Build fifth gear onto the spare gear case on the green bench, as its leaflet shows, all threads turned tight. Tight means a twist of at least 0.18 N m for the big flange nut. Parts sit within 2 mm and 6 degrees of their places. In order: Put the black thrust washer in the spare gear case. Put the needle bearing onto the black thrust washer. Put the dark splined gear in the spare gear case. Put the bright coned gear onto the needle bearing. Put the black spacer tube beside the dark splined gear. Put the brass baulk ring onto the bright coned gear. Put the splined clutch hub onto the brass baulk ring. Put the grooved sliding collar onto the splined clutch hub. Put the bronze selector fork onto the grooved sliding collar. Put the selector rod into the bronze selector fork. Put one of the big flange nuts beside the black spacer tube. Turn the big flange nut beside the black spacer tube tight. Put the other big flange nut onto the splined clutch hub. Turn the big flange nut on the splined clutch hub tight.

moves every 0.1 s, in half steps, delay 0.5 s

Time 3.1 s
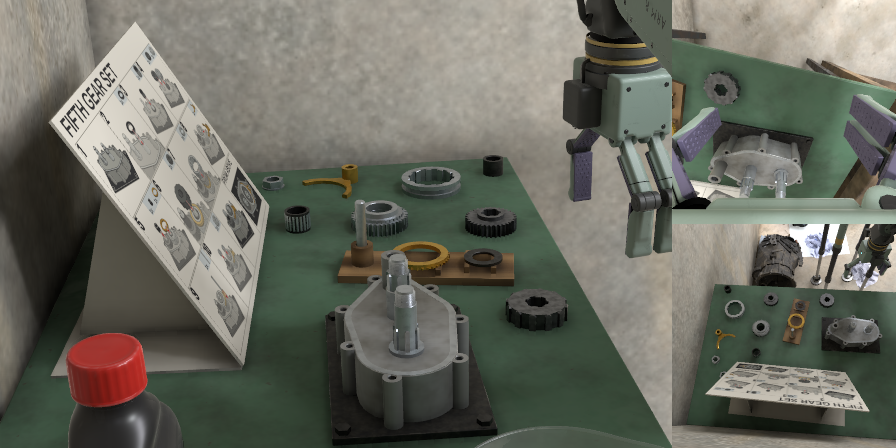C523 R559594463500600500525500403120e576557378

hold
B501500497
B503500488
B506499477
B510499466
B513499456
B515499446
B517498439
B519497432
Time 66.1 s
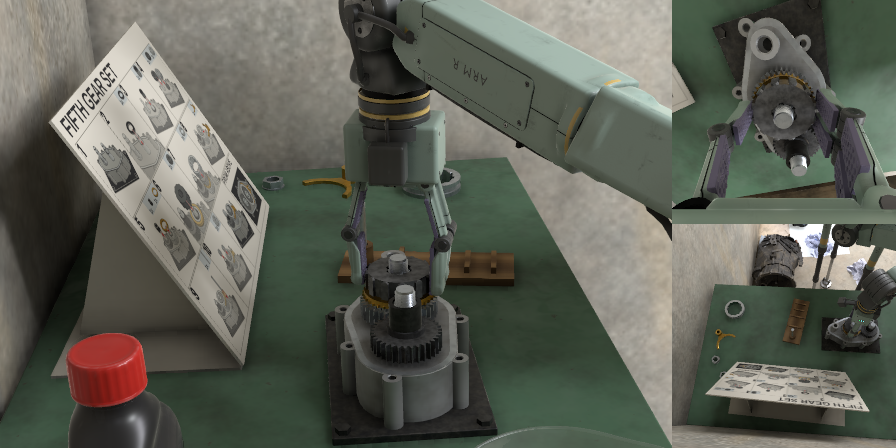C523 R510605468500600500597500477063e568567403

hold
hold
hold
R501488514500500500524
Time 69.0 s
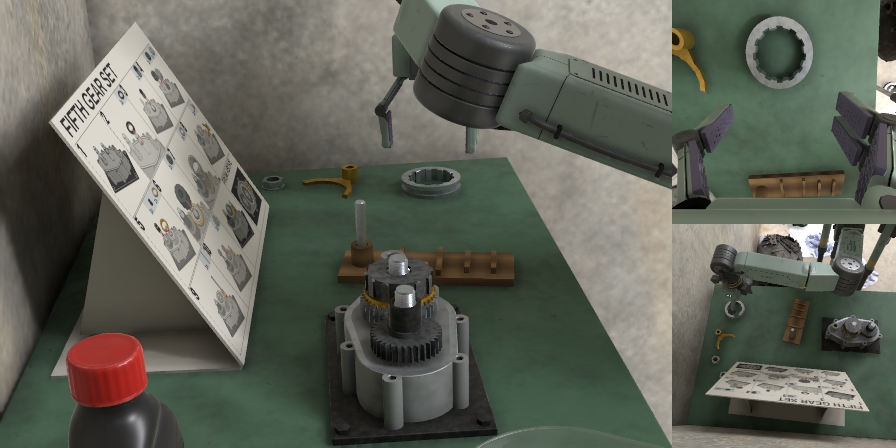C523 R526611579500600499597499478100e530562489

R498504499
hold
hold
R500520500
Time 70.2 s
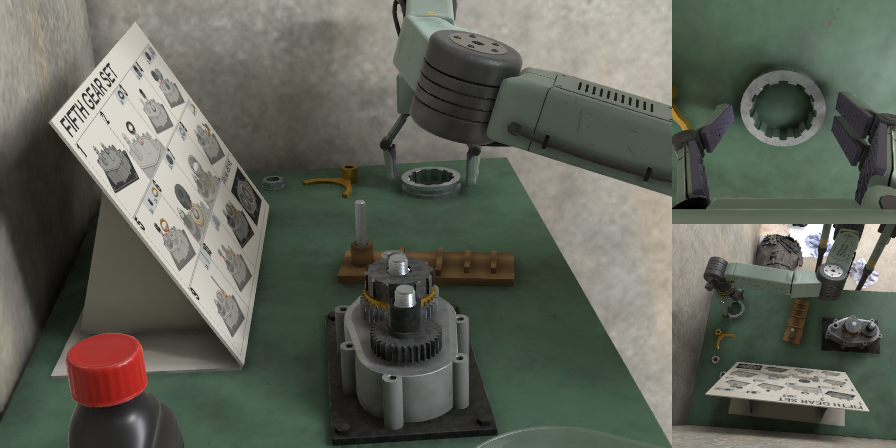C523 R527626587500600500597500477100e529569496

R500464494
R499428483
R494422455501496498500
R490438428500494497500
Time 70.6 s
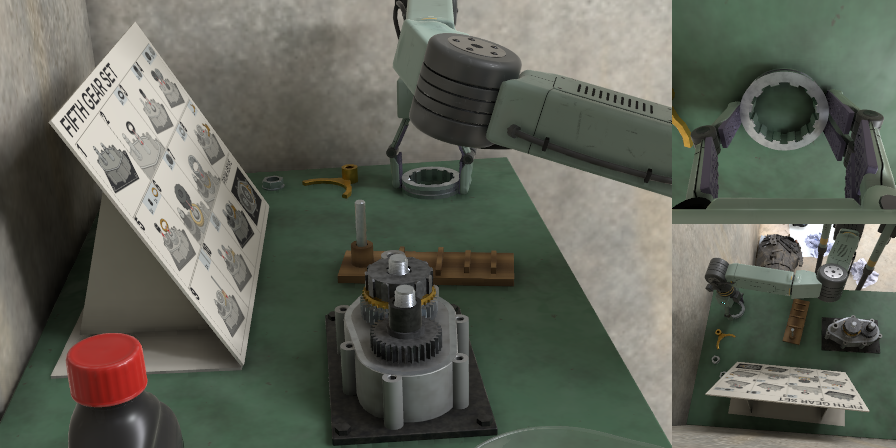C523 R527627587499600500597501477081e529570496

R487460410498494499500
R487474402498494499500
R485482398498492499500
R485484395498492499500
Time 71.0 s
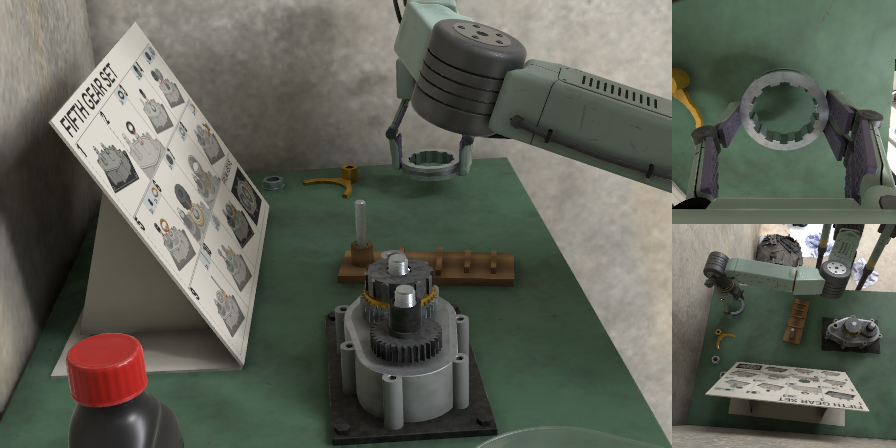C523 R527618584499600501597501478081e530566495

R485484398498494499500
R486482396497494500500
R486484399499494502500
R485484398500494500500
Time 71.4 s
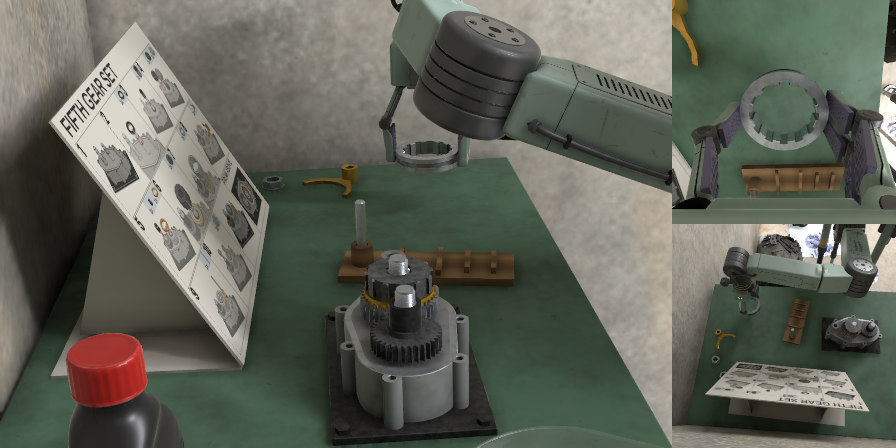C523 R524610564500600501598500482081e529561477

R485482398498492499500
R485482400498492499500
R485484400498494499500
R485484398498494499500
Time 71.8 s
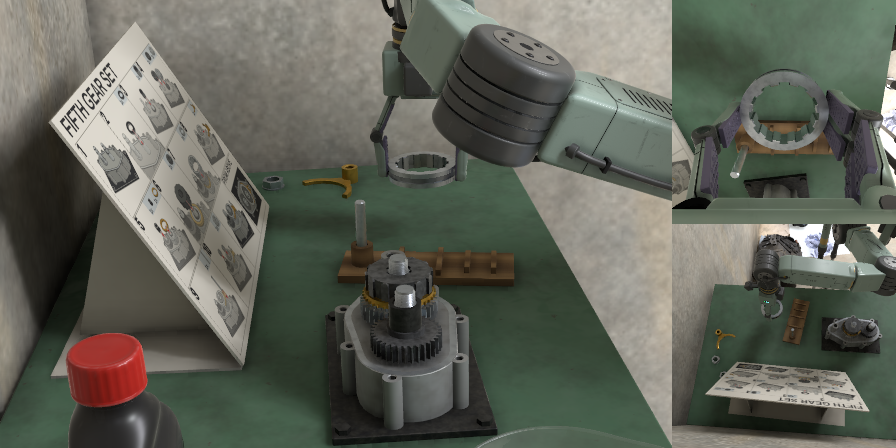C523 R521606542500600501599500487081e532560456

R486484399498494499500
R485482398498492499500
R485482398500492500500
R485484398500494500500e559496443
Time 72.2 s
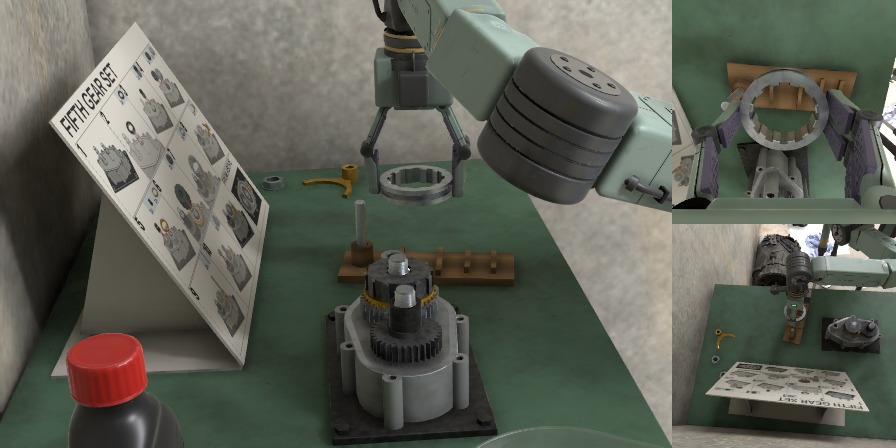C523 R517603520500600501600500493081e540561436

R485482398497494500500e567480449
R487482405497494500500e559488458
R489488417500494500500
R491494437500494500500
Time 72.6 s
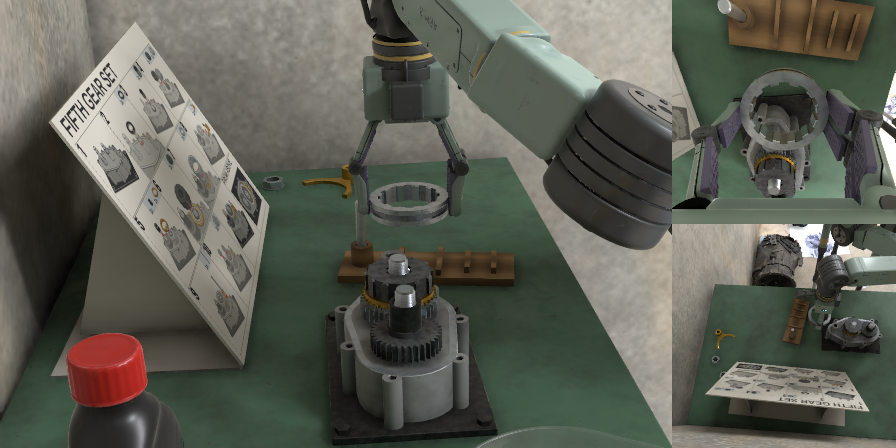C523 R514599497500600501600500498081e550563420

R494504464
R497512485
R498510499
R500504500
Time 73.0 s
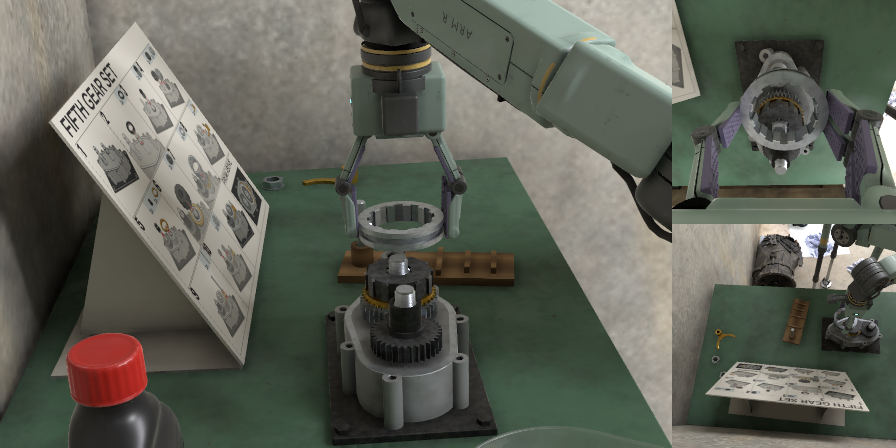C523 R511596475500600501600500502081e563562408

R500500500
hold
hold
R502504501
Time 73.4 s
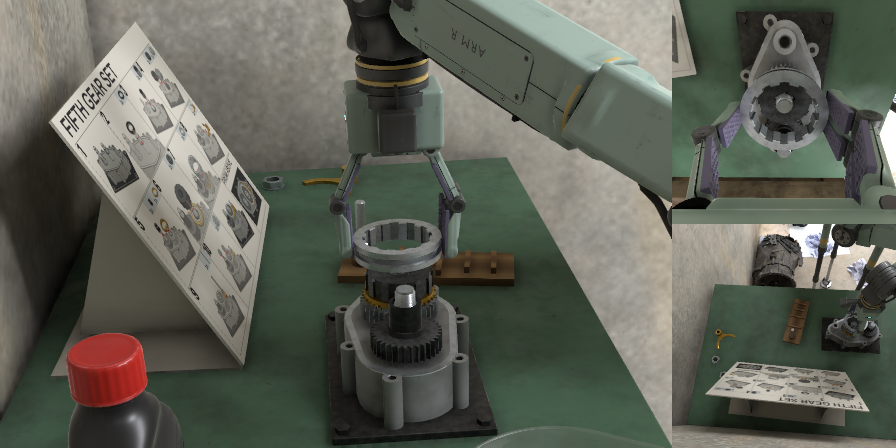C523 R510597468500600501600500504081e568565404

R502512501
R500518500
R500522500
R500524500e507500495
R500522500e511490496
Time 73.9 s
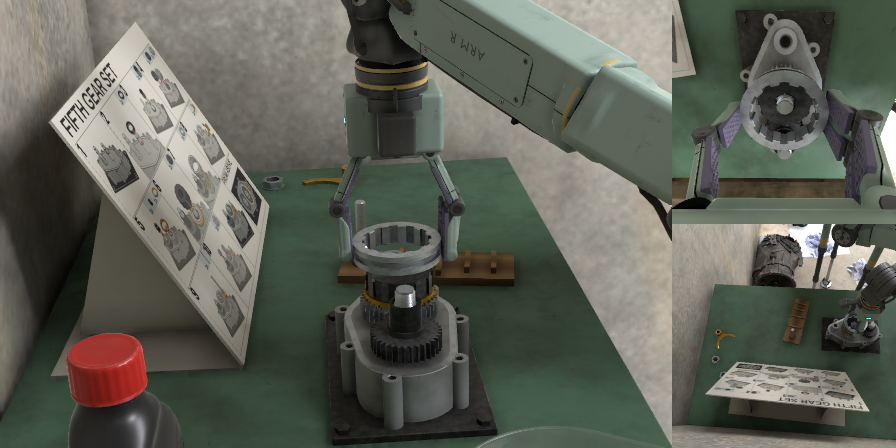C523 R510598468500600500600500504081e568565404

R501516498e510490498
R500512500e508488499
R500506500e504490501
R500504500
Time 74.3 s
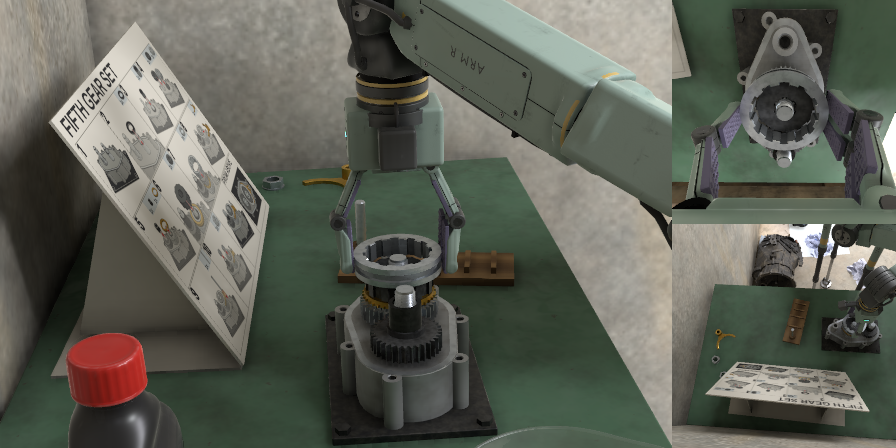C523 R510602468500600500600500504081e568567403

hold
hold
R500504500498500499514
hold
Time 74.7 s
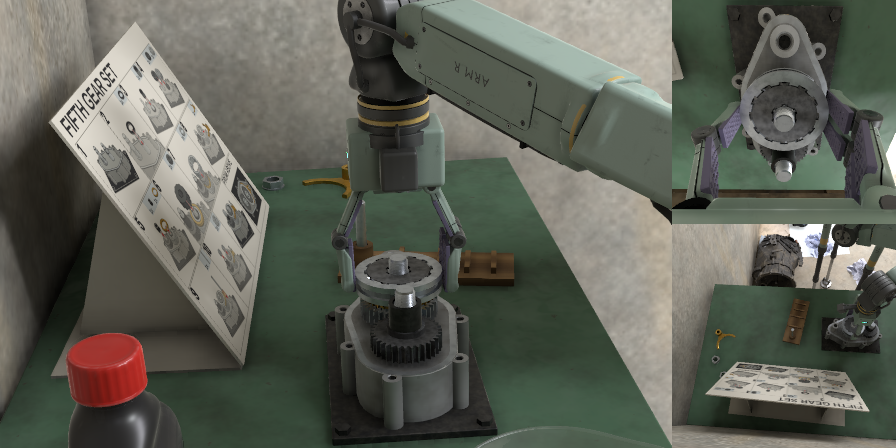C523 R510606468500600501600500504081e570565403

R500504500
hold
hold
hold
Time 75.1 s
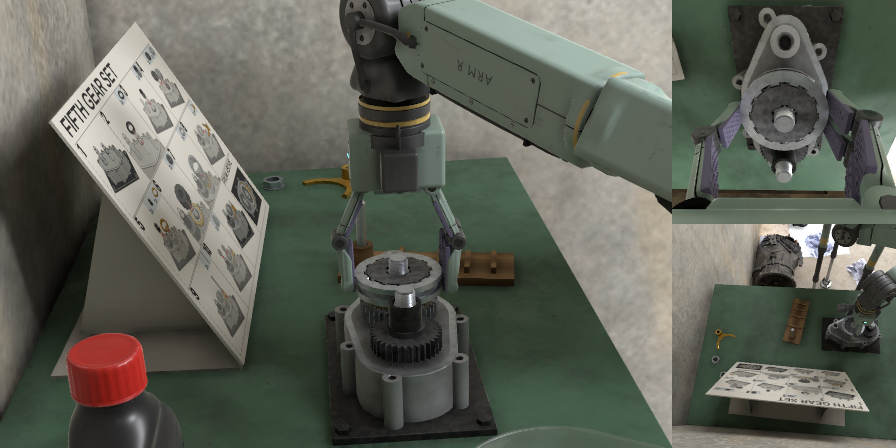C523 R510606468499600501600501504081e570564403

R500480500
R500442500
R500416503
R499410507e490468523
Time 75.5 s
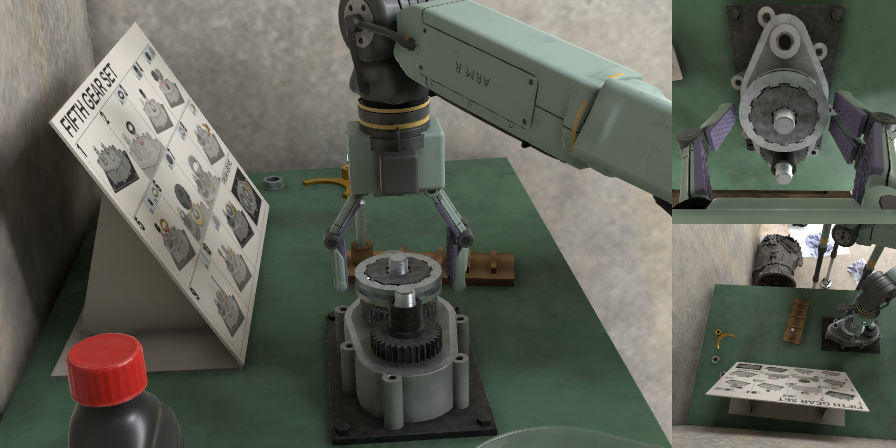C523 R510607468500600500600500504095e570564403

R498434530500506500460e474478530
R494474569500516500460
R492504596500524500460
R491518603500526500460
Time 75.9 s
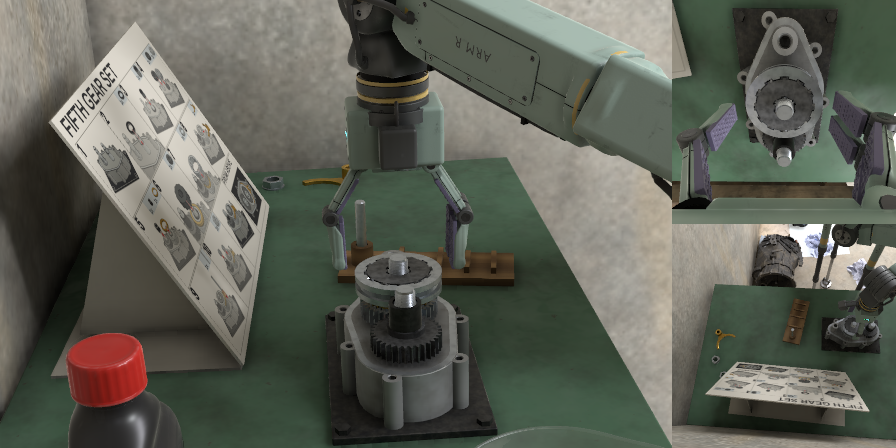C523 R510598468500600500600500504095e570562404

R491520603500526500462
R491520600500524500500
R491520603502526501500
R491520600502526501500
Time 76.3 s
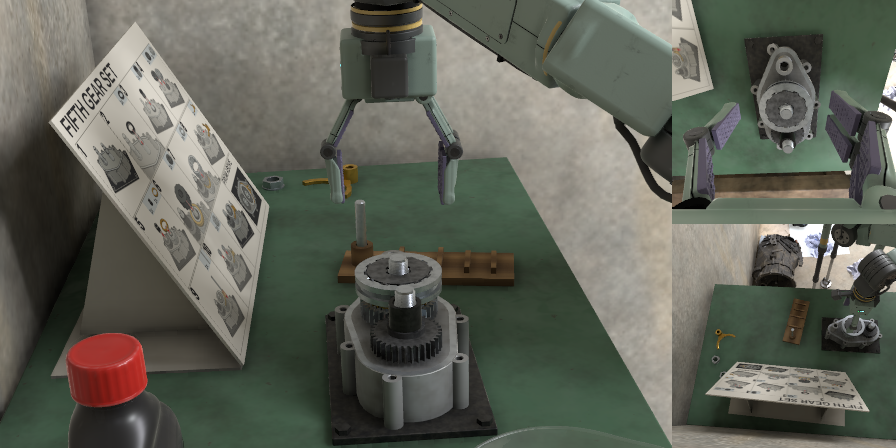C523 R509587479500600500600500496085e564556411

R491520600500524500500
R490520604502524501500
R491518603502524501500
R492518601502526501500
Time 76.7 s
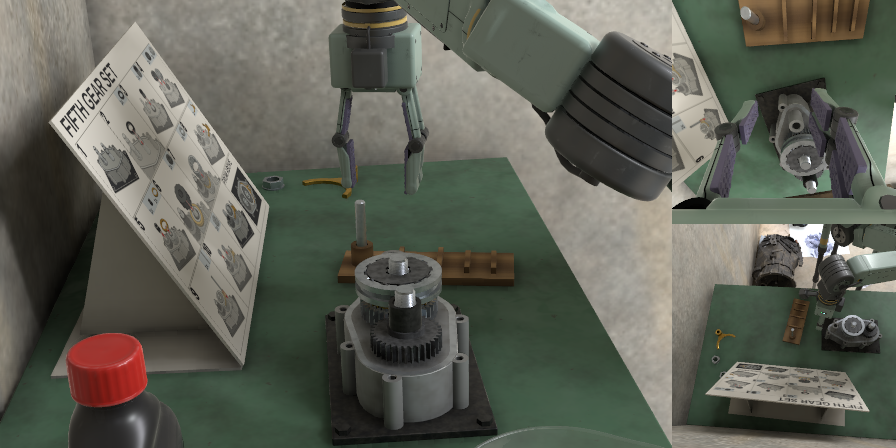C523 R507592502500600500597500477050e551556424

R491520600502526501500
R491520603502524501500
R490520604502524501500
R491520603502526501500
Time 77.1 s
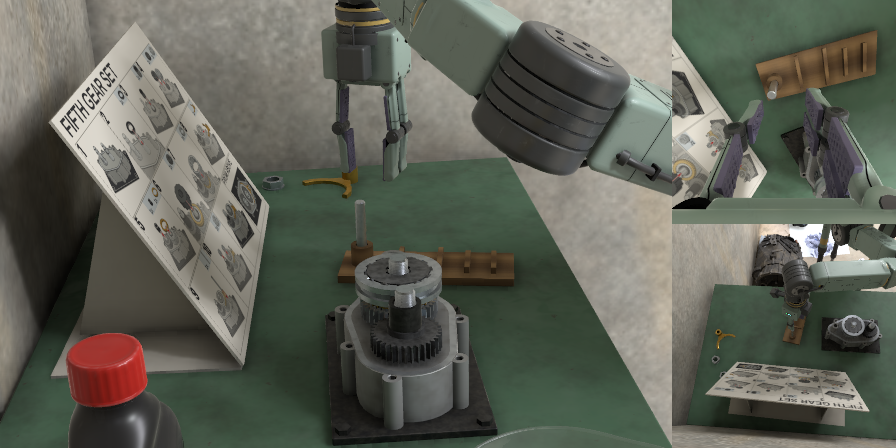C523 R505596524500600500591500458043e539557441

R491520600502526501500
R490520604502526501500
R488520603502524501500
R490520602502524501500
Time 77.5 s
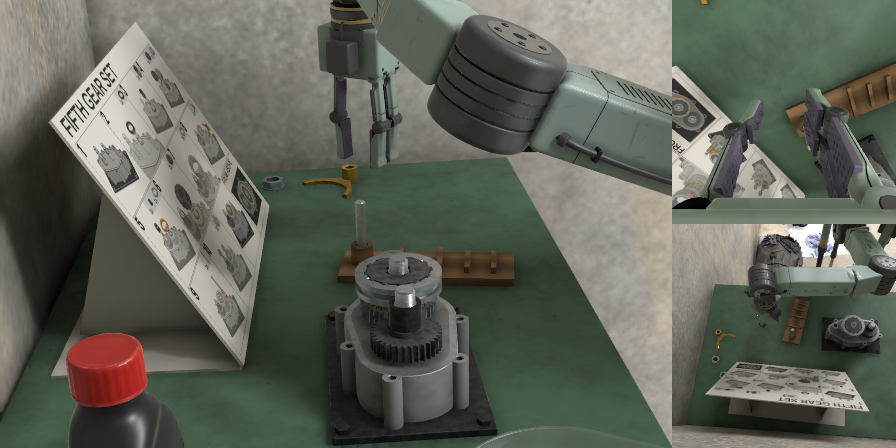C523 R503600547500600500581499442043e532559461

R491520600502524501500
R490520602502524501500
R490524586502522501500
R493534560502516501500
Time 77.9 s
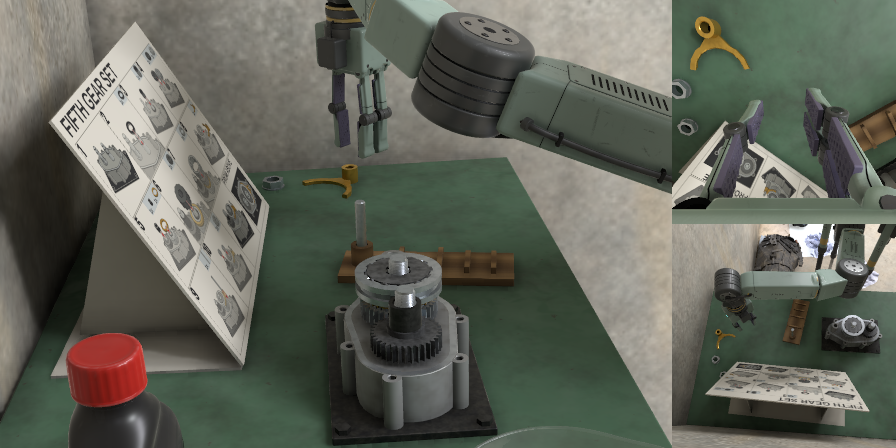C523 R502605570501600499568499427043e529563483

R494534532502508504500
R494528513
R497516503502500501500
R498508499
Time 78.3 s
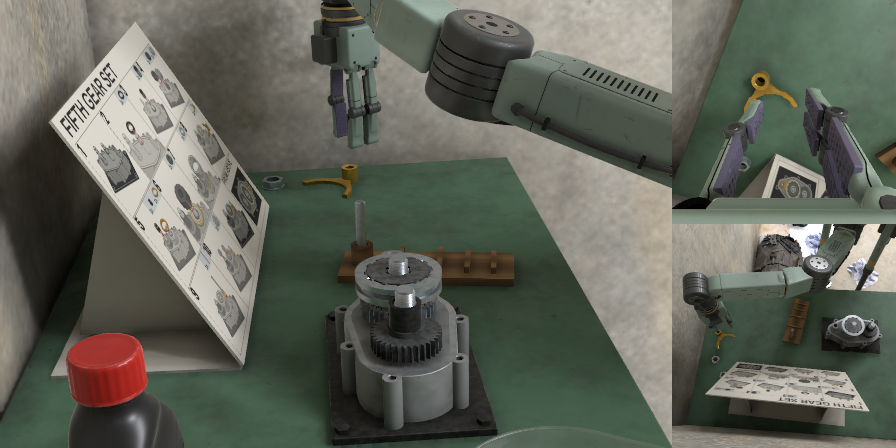C523 R500609592501600499554499416043e534567508

hold
hold
hold
R500518500500498500500
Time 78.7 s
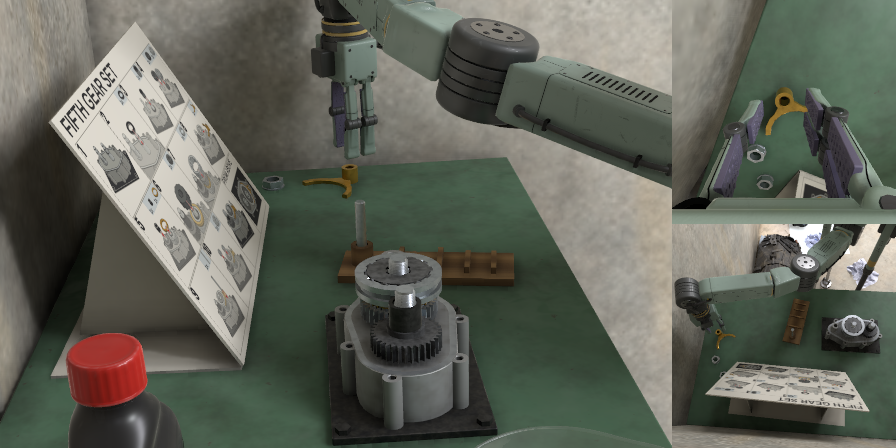C523 R499616599500600500549500413043e537571518

R500534500
R498532499500498500500
R500518497500498500471
R501510498
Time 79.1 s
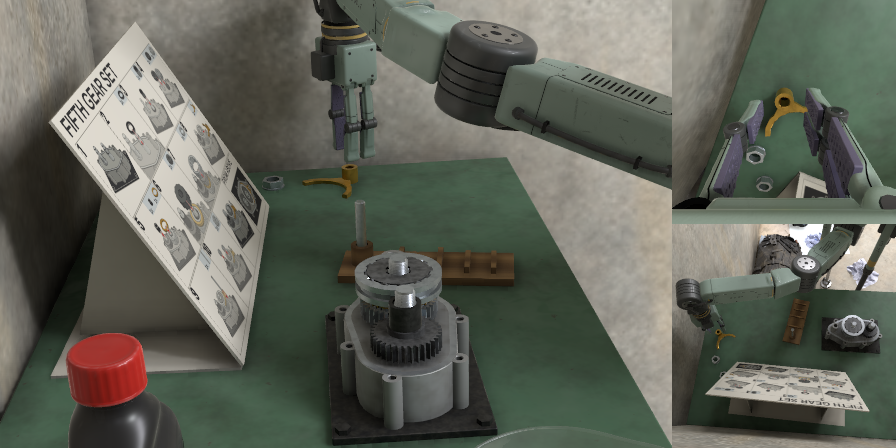C523 R499617598500600500549500413043e537572518

hold
hold
R500500500
hold
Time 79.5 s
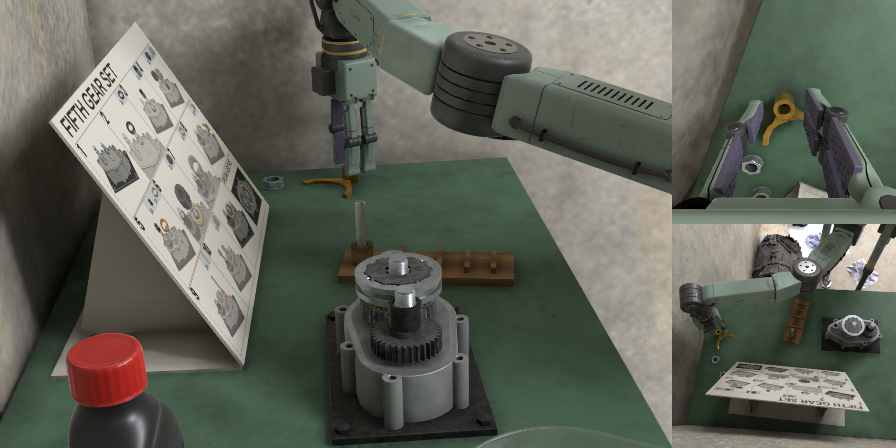C523 R499622598500600500550500413043e535574516

hold
R500466487500498500500
R503434469500494500490
R506436437500486500500
